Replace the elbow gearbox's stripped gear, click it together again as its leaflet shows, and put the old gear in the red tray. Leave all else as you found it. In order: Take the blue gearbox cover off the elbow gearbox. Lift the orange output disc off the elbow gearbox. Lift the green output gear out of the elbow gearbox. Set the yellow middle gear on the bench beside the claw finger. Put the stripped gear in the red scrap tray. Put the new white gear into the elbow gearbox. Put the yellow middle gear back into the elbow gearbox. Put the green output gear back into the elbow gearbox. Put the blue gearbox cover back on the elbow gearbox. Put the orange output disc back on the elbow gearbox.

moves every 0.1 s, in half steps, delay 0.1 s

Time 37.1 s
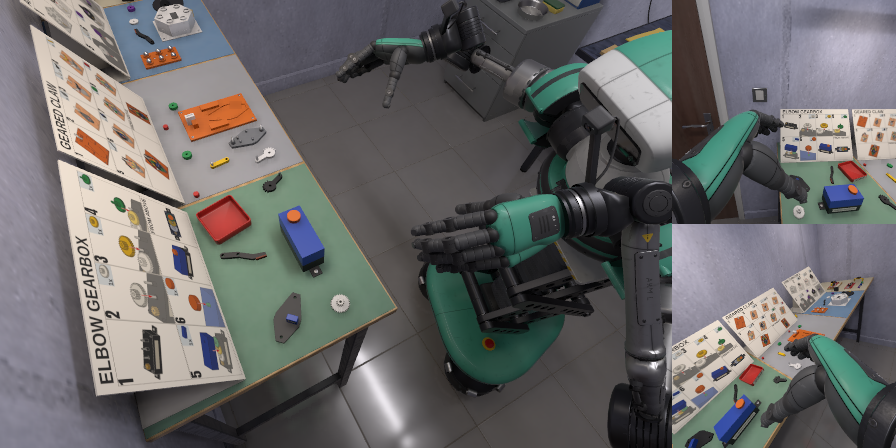C558 R522631410446558439424496564096t515488623i521606624m504606625r487607622l472604602e592656486 L543610319432565534568538562096t515512623i521394624m504394625r487393622l472396602e619647260

hold
R503490501 L503490501e492502507
R505474502e507476501 L505474502e483502519
R505456502499500503500e513456502 L507456501499500503500e482492526
R505446502e510452497 L507446501e481484531
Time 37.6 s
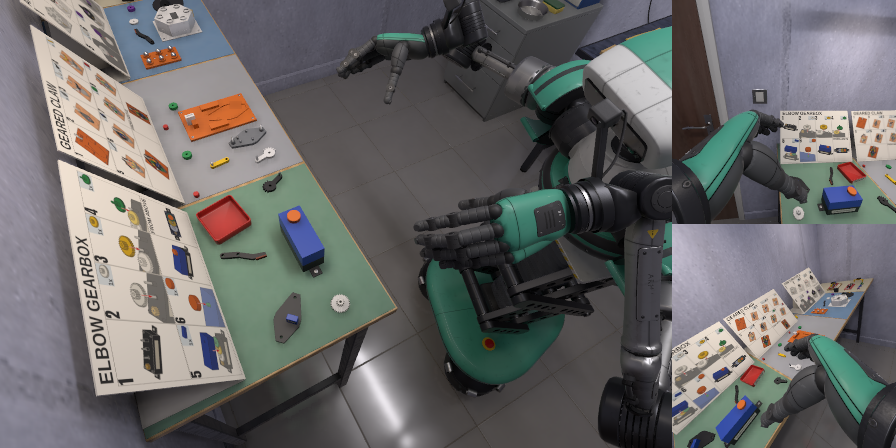C558 R522627410446558439424496564096t515488623i521606624m504606625r487607622l472604602e593653486 L544606319432565534568539562096t515512623i521394624m504394625r487393622l472396602e617647262

R504448500e506454494 L503450501e483482532
R499456498e509454495 L498456501e490478528
R497464499e513454500 L496464500e496480525
R496468500e513456500 L496468500e495484528
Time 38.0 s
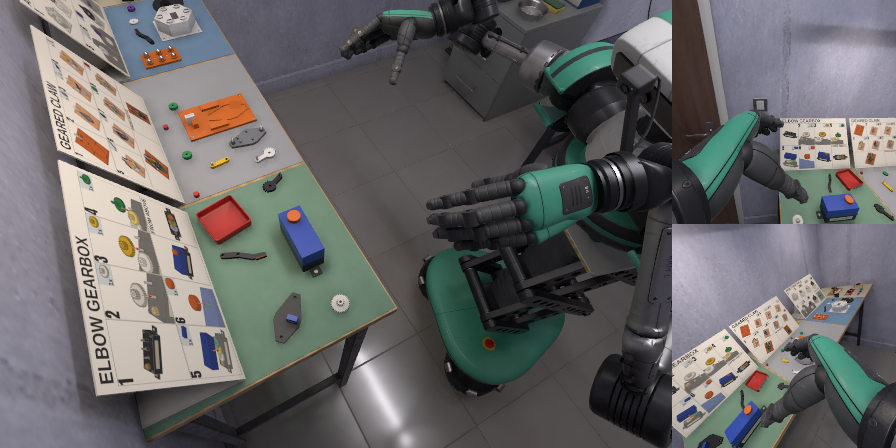C558 R523616410445557439424495564096t515488623i521606624m504606625r487607622l472604602e595643485 L545595319432565534568539562096t515512623i521394624m504394625r487393622l472396602e613643268

R496478500501500497500e514460501 L496478500499500498500e497492527
R497494499e510478501 L495494498501500497500e494508526
R497502499 Le493512515
hold
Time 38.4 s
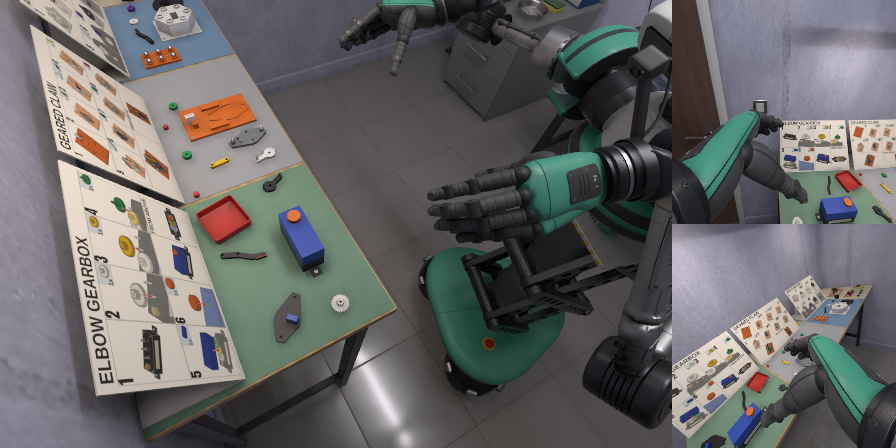C558 R522613410446558439423496564096t515488623i521606624m504606625r487607622l472604602e597635485 L544592319433565535569538562096t515512623i521394624m504394625r487393622l472396602e613642274

hold
hold
hold
Ri499500500m500493500r500499500 L503498501
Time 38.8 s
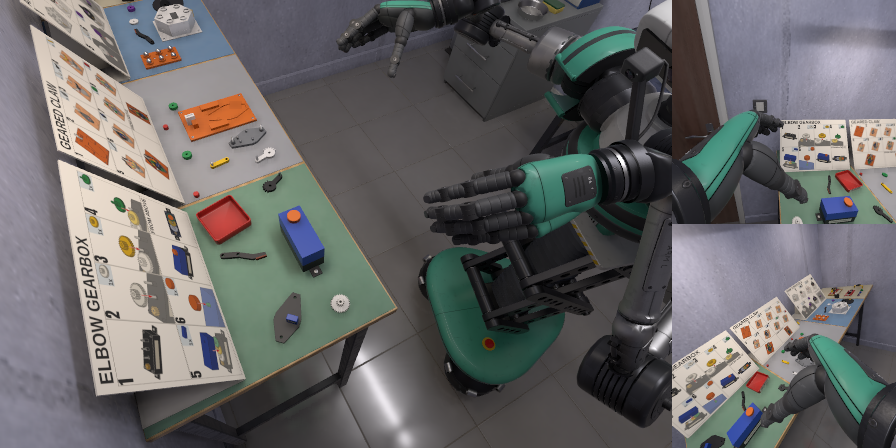C558 R521613410446558439423496564096t515488623i521606624m504606625r487607622l472604602e597636485 L543592318433565534569538562096t515512623i521394624m504394625r487393622l472396602e612643275

Ri497500500m500467494r500480501l501492504
Ri495500500m501445473r501448487l503463506 L500500500
Ri495500500m502450457r502438457l507439486
Rm502473461r502459447l506448460
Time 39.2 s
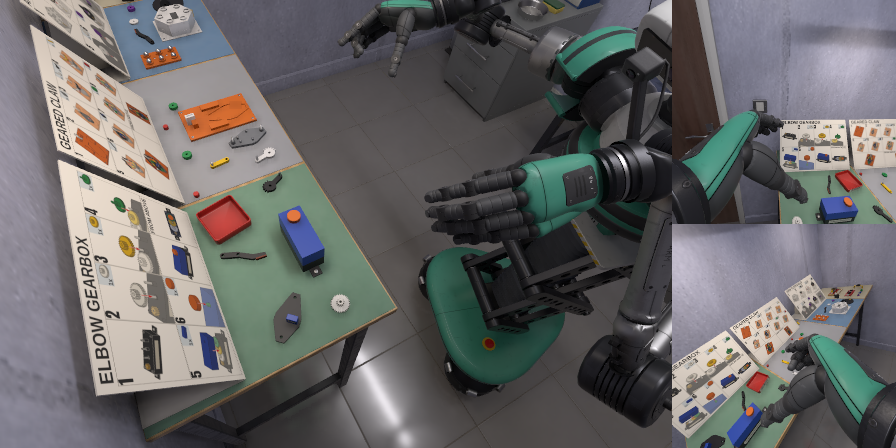C558 R522613410446558439423496564079t515488623i517605624m505559608r488566616l474578609e597636485 L543592319433565534569538562096t515512623i521394624m504394625r487393622l472396602e612643275

Rl504475456
Rm500498493r501499488l500497475
Rm500500495r501500498l501500492
Rr500500498l501500498
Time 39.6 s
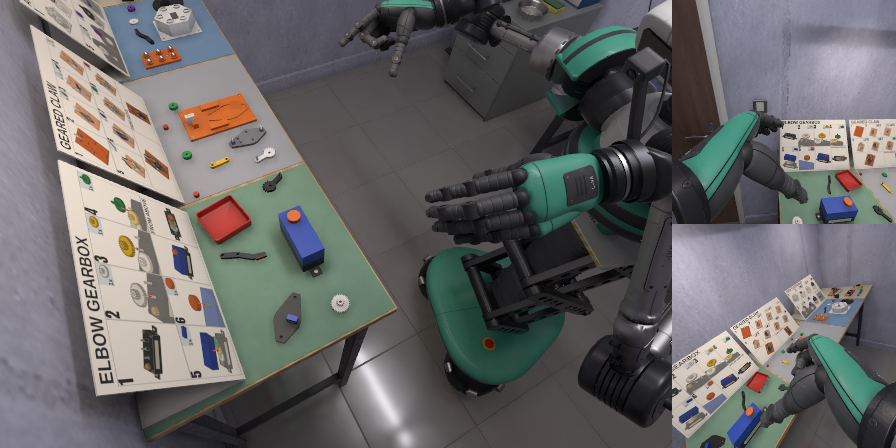C558 R522613410446558439423496564072t515488623i515605624m506543578r490540570l478539564e597636485 L543592319433565534569538562096t515512623i521394624m504394625r487393622l472396602e612643275

Rr500501496l500500496 Lr500501500
Rr500500498 Li501500500m501500500r500518501l500505503
Rr500500499l500500498 Li502500500r501547490l503533506
Li502500500m502500500r502562461l507560489
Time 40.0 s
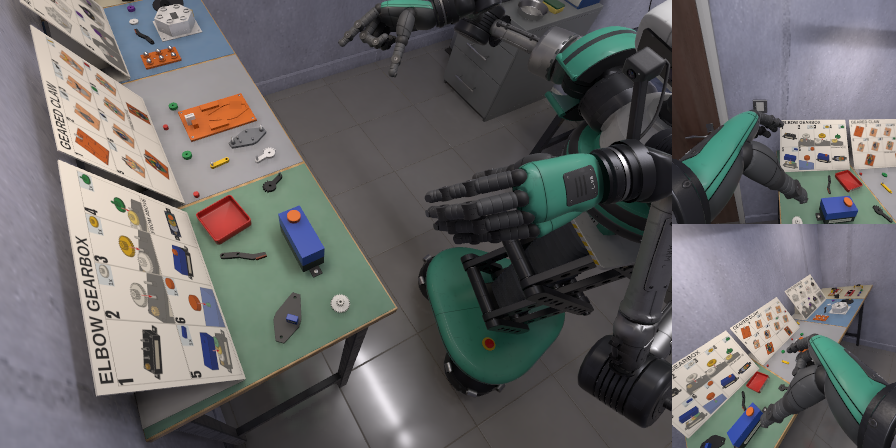C558 R522613410446558439423496564072t515488623i515605624m506544575r490540567l479539560e597636485 L543592319433565534569538562096t515512623i522395624m505394625r488405623l472399604e612643275

Lr502543450l507556460
Lr501516458l502528455
Lr501502481
Ll501500492
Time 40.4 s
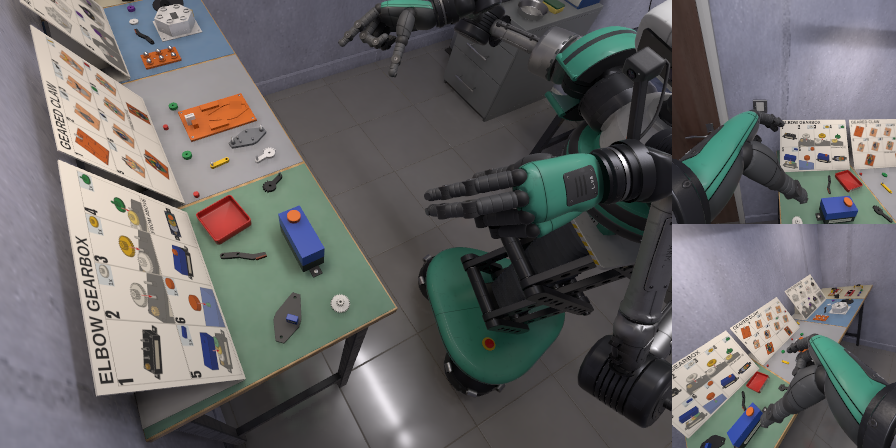C558 R522613410446558439423496564072t515488623i515605624m506544575r490540567l479539560e597636485 L543592319432565534569538562096t515512623i523394624m506394625r490459570l478462566e612643275

Lr500500498l501500498
Lr500500499l501500498
Ll500499497 B502497503
Ll500500498 B508488512
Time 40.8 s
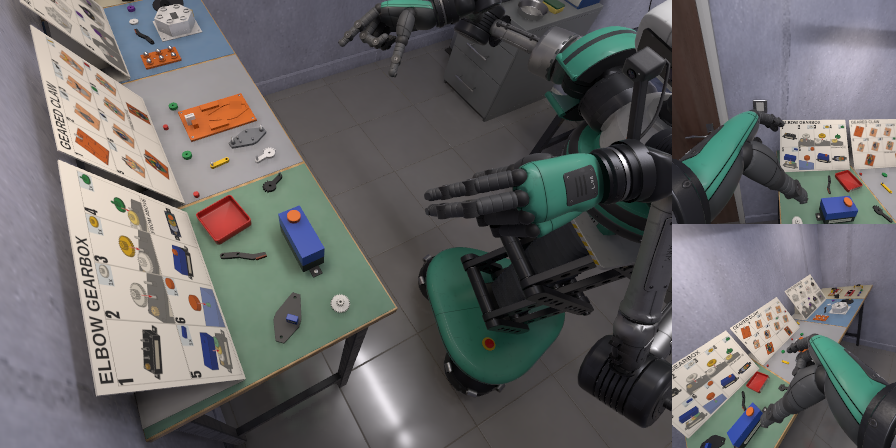C558 R522613410446558439423496564072t515488623i515605624m506544575r490540567l479539560e597636485 L543592318432565534569538562096t515512623i523394624m506394625r490460566l479461561e612643275

B516476525
B523466536
B529458544
B533453549
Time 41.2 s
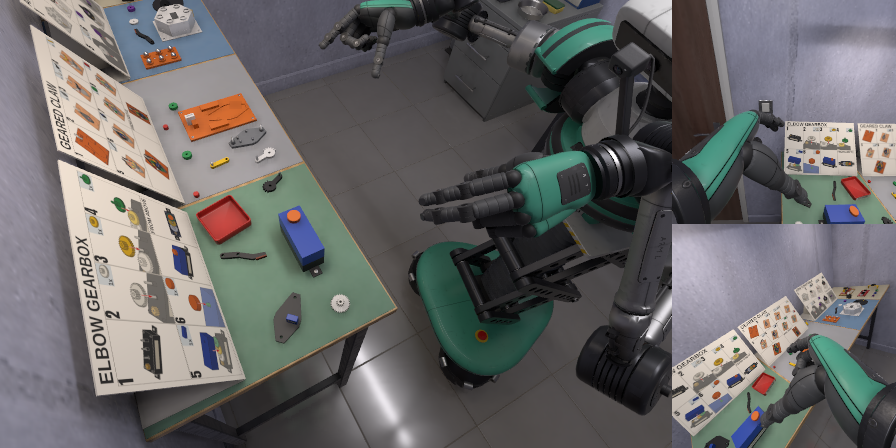C558 R510612407451558435418496558072t515488623i515605624m506544575r490540567l479539560e582636488 L540592318430565529563538568096t515512623i523394624m506394625r490460566l479461560e611643279

B535451552
B535452552
B532455549
B527461541
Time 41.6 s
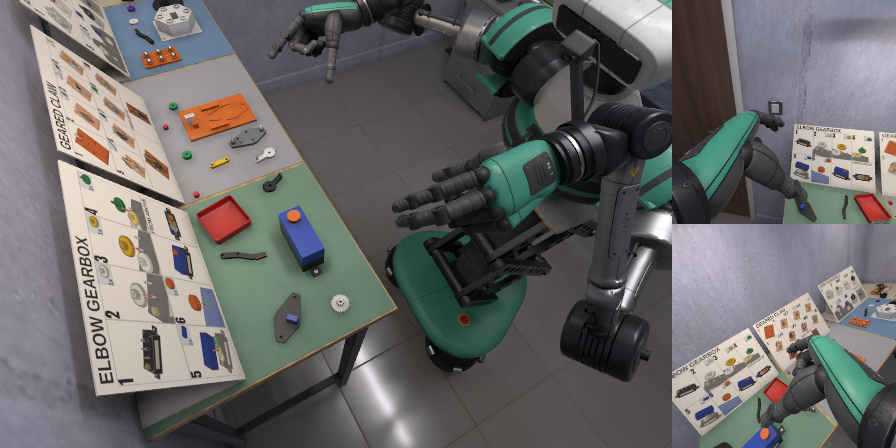C558 R488613400462558428410496544072t515488623i515605624m506544575r490540567l479539560e548636491 L531592316426565517552538576096t515512623i523394624m506394625r490460566l479461560e608643288

B521470532
B513481520
B505492508
hold
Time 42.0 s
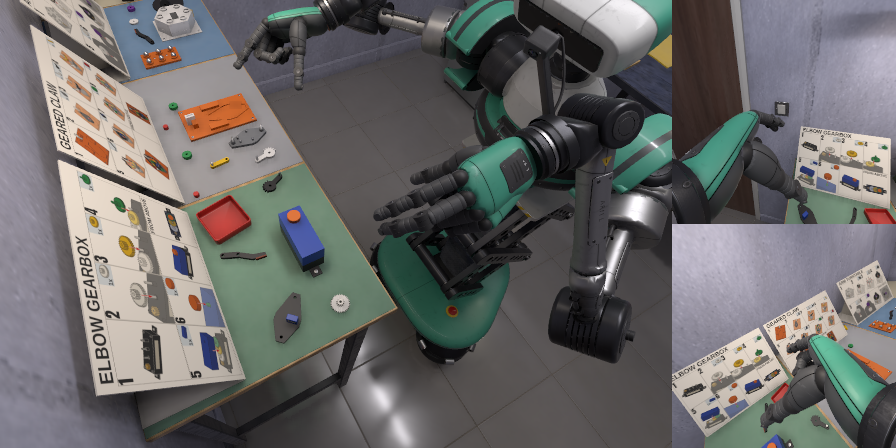C558 R477613395468558425407497537072t515488623i515605624m506544575r490540567l479539560e526636489 L526592315425566511546538580096t515512623i523394624m506394625r490460566l479461560e606643294

hold
hold
hold
hold
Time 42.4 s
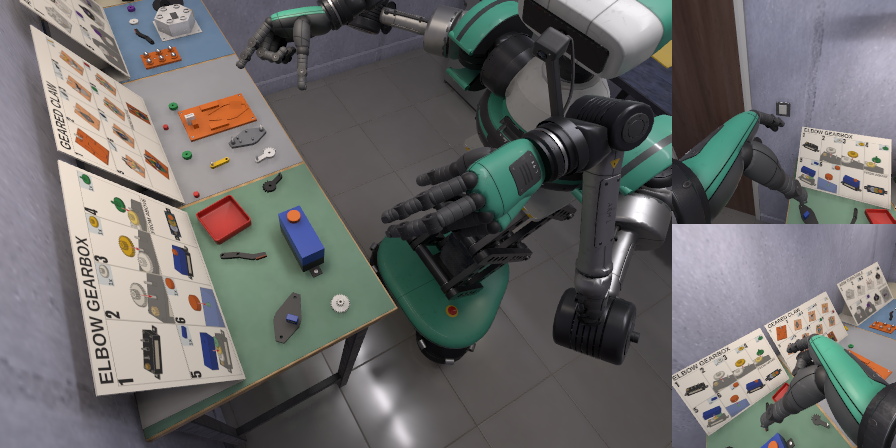C558 R478612394468558425407496537072t515488623i515605624m506544575r490540567l479539560e526636489 L528592314425565511546538580096t515512623i523394624m506394625r490460566l479461560e606643294

hold
hold
hold
hold
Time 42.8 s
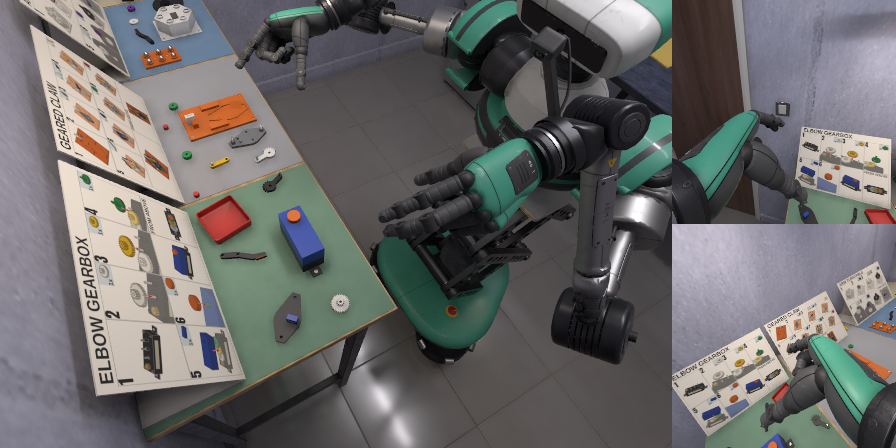C558 R478613394468558425407496537072t515488623i515605624m506544575r490540567l479539560e526636489 L527592314425565511546538580096t515512623i523394624m506394625r490460566l479461560e606643294

hold
hold
hold
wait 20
R505510488498496492500t500504501i500491502 L497504504t500496501i500507501m500504500
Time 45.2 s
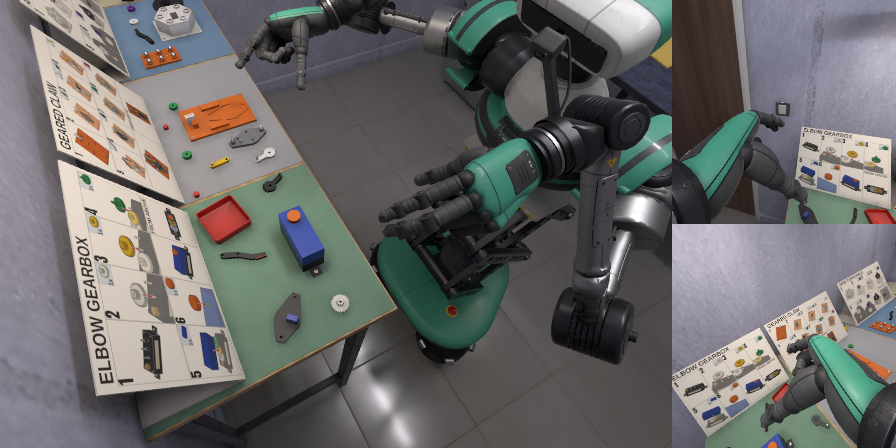C558 R478613394468558425407496537072t515488623i515605624m506544575r490540567l479539560e526636489 L527592314425565511546538580096t515512623i523394624m506394625r490460566l479461560e606643294

R513524474493490483500t500509502i500485502 L494512506501502497500t500491501i500512501m500509500
R523540458490484474500t500511501i500484497 L491520509500504496500t500489501i501514501m500512500
R532554446484478463500t500512500i500489492 L489524513502506495500t500487500i501510500m500512500
R547562436478470448500t500510496i500490485 L485530518502508495500t500495500i500504500m500505500
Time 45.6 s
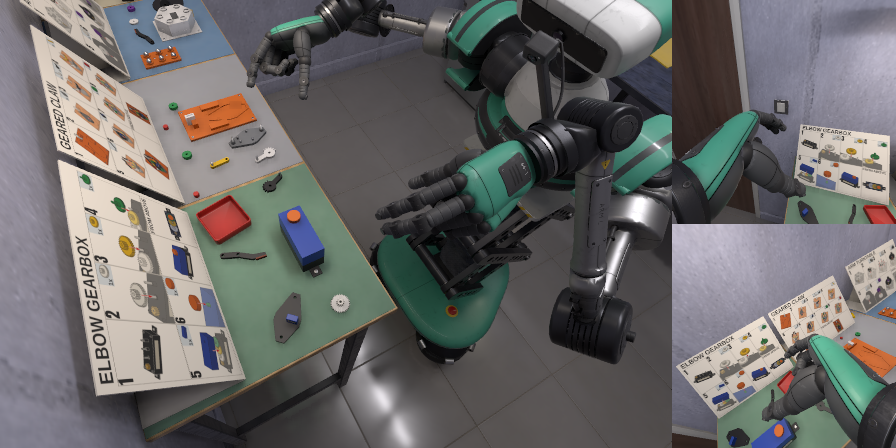C558 R481618389480558421405508530056t515496625i515590625m506544575r490540567l479539560e525638488 L526594316426566512547537580084t515504624i523407626m506402625r490460566l479461560e606644295

R560562431473466437500t500510490i501490486 L483536519501508493500t500495500i500502500m500505500
R569550435470468432500t500512483i501491491 L481536520501508493500t500494500i500502500r500500499l500500499
R574538444468472429500t501509486i501497497 L481536520503508494500t500484500i499507500m500507500r500500498l500500498
R574518455467474427500t500504495i500500499 L483536519502508492500t500496500i500501500m500502500r500499500l501500500
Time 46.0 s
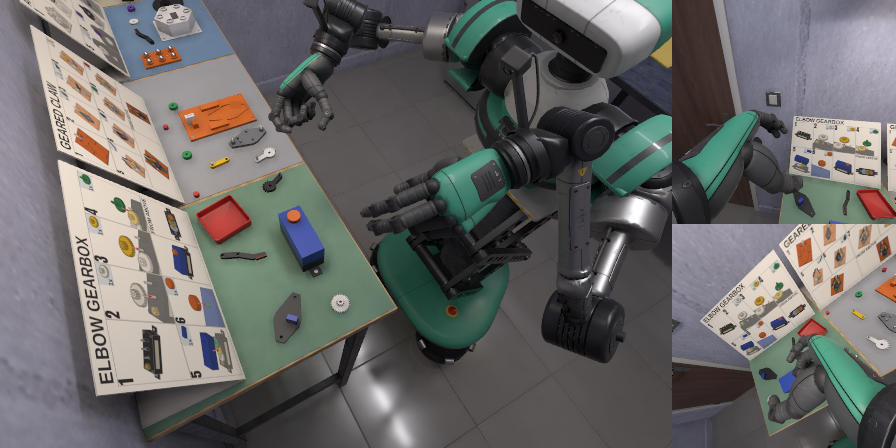C558 R495630374521541411415552504034t516511615i516576608m506544575r490540567l479539560e524646483 L523602320431570517554534577069t515495624i524412626m506410625r490460566l478461560e605647296

R569502467466478425500t500507499i501493498m500500498r500501498l500500498 L484536520501508493500t500504500i500498500m500499500r500500501
R558486477468480424500t500501499i500499500m500500499r500500499l500500499 L482536521501508493500m500498500
R547476486467484422500t500502498i501497499 L482534521503508494500
R535464492467486422500t501512496i502490497m500500498r500500498l500500499 L483536519502508492500
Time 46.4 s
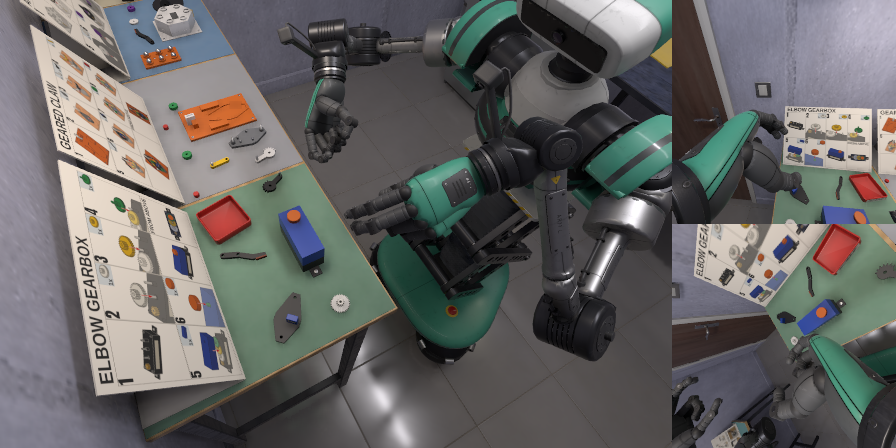C558 R511629366547499412456587476024t516519608i517572607m506544573r490540565l479539559e526656480 L519610324436573522560530574066t515493624i524412626m506412625r490460566l479461560e604651298

R521456497468490422500t500501499i500502500m500500501r500500501l500500501 L483536519502508492500
R506452503470492421500 L481536520501508493500
R491450509472494420500 L481536520502508495500
R475452513473498421500 L483536519502508495500
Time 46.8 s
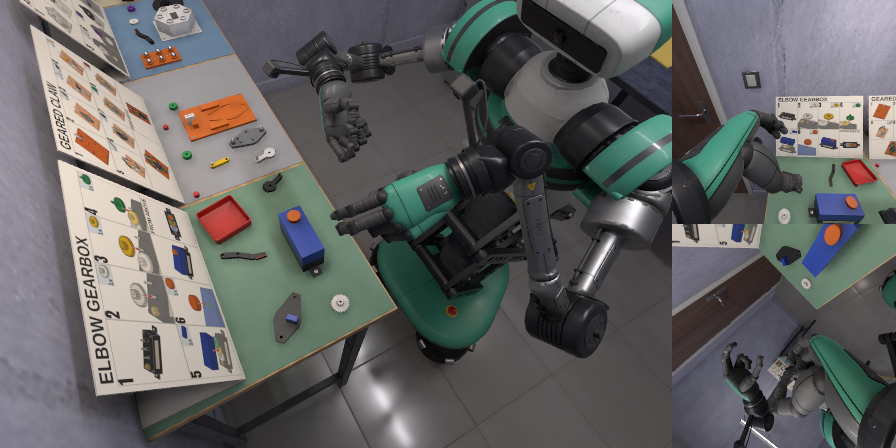C558 R515619366539453421512588454021t516522606i517572607m506544574r490540566l478539560e530666477 L515618328441576527566525571067t515494624i524412626m506412625r490460566l479461560e603654300

R463454516475500420500 L484536520502508492500
R449460519476500419500 L482536521502508492500
R435466519478502418500 L481536520501508493500e500508504
R425478521480504418500 L483536519501508493500
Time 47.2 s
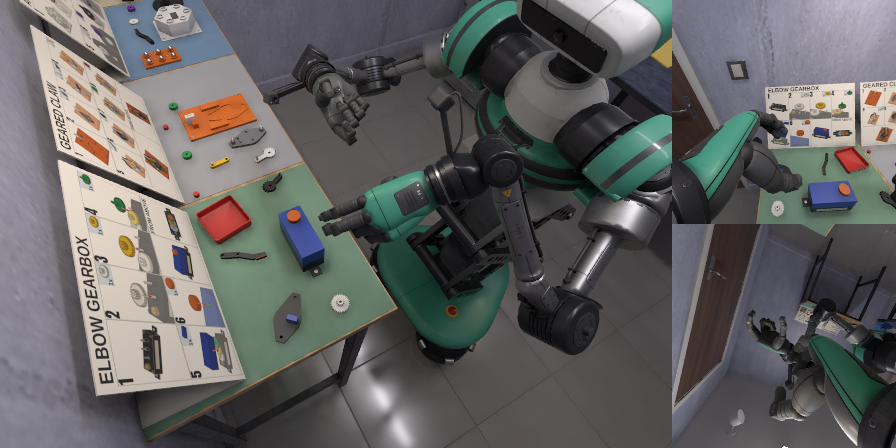C558 R506608370502427432557557440025t516519606i517575607m506544574r490540566l478539560e534673474 L511626333447579532571521567067t515494624i524412626m506412625r490460566l479461560e602657302

R420490521480504418500 L485536518502508495500
R415504519483504418500 L483538519503508494500
R409514518484506417500 L483538519503508494500
R409528518488506415500 L483538519501508493500
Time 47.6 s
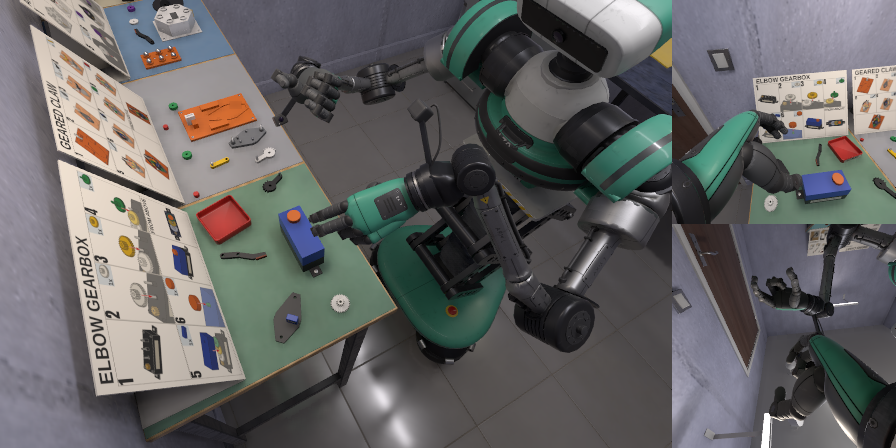C558 R487605374455432442575506434025t516519606i517575607m506544574r490540566l478539560e537678473 L507634337454581536576516563067t515494624i524412626m506412625r490460566l479461560e602659303

R413540516489506417500 L483538519501508493500
R418554513492506418500 L483536519502506495500
R422564508493506417500 L485538518502506495500
R431574503495506416500 L485538518502508495500
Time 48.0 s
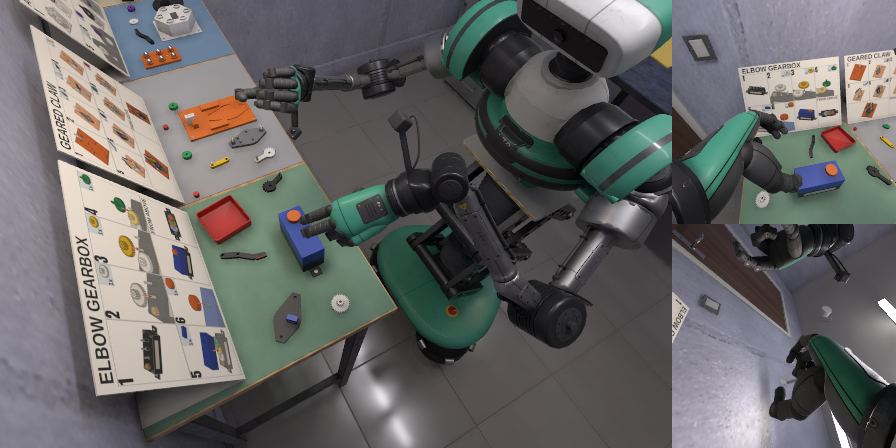C558 R466615377420468449561457433025t516519606i517575607m506544574r490540566l478539560e537675477 L504643341460583539580511558067t515494624i524412626m506412625r490460566l479461560e601662305

R444582501497506415500 L483538519501508493500
R458590498500504416500 L483538519501506493500
R471594493502504417500 L485538518502506495500
R487596489504504416500 L485538518502506495500
